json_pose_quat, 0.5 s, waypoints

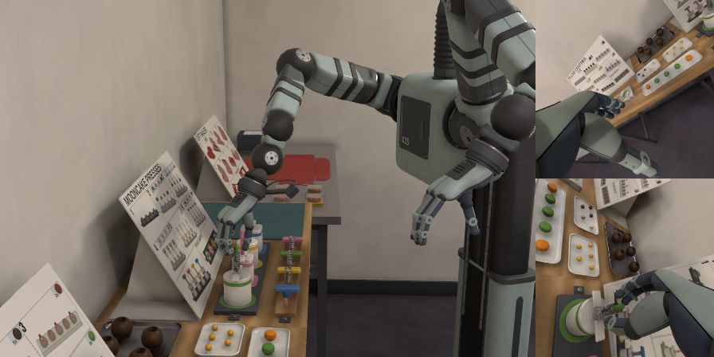R 557 62 119, 0 0 -100, 90 44 0, 27, tips 12 19 104, 20 59 105, 5 59 106, -8 34 55. L 308 471 273, 0 0 -100, -100 0 0, 81, tips 13 10 103, 18 -89 104, 3 -89 105, -11 -90 102. Base. Camera 805 1329 625, -23 -94 -26, -97 25 -2
{"right": {"position": [0.557, 0.062, 0.119], "rotation": [0.001, -0.530, -0.848, -0.001], "gripper": 0.027, "thumb": [0.012, 0.019, 0.104], "index": [0.020, 0.059, 0.105], "middle": [0.005, 0.059, 0.106], "ring": [-0.008, 0.034, 0.055]}, "left": {"position": [0.308, 0.471, 0.273], "rotation": [0.001, 0.707, -0.707, 0.000], "gripper": 0.081, "thumb": [0.013, 0.010, 0.103], "index": [0.018, -0.089, 0.104], "middle": [0.003, -0.089, 0.105], "ring": [-0.011, -0.090, 0.102]}, "base": [0.000, 0.000, 0.000]}

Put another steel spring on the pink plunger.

{"right": {"position": [0.510, 0.048, 0.142], "thumb": [0.013, 0.019, 0.104], "middle": [0.005, 0.060, 0.106]}, "left": {"position": [0.307, 0.471, 0.273], "rotation": [0.000, 0.707, -0.707, -0.001]}}
